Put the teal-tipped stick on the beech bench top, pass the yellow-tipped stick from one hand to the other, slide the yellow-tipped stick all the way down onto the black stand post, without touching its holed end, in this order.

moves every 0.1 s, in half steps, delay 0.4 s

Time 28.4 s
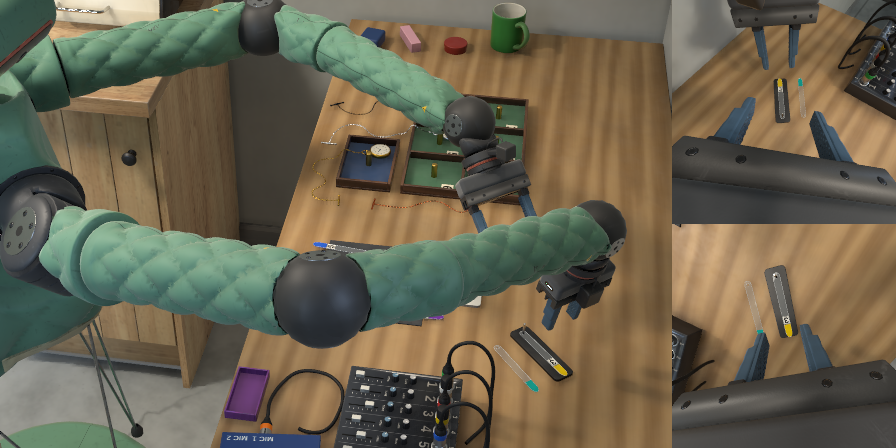C539 R589814580490598516586500550040e491727501 L573797607533566432406518471069e460760730

done
